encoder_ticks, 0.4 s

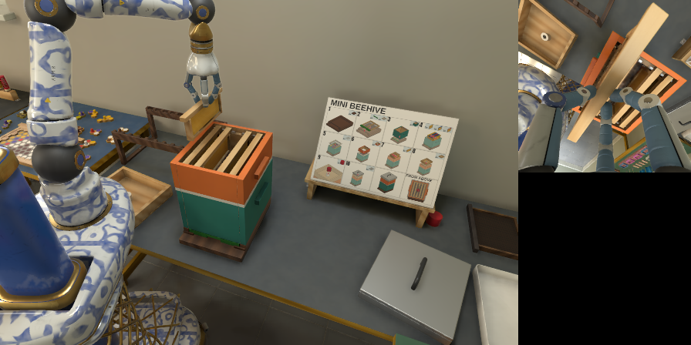R joints 2 20 -68 93 21 82 39, 301 -330 441, 2 6 -100, -36 -93 -6, 18, tips 0 -21 147, 12 10 145, -11 9 144. Torso joints 584. Base. Camera -601 -478 884, 78 -1 -62, -1 -100 0
2075,2276,1277,3106,2283,2987,2487,18,0,-21,147,12,10,145,-11,9,144,584,0,0,2048

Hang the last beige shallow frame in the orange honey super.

2257,2327,1310,3073,2317,2991,2334,3,0,-12,143,7,4,142,-6,3,141,584,0,0,2048
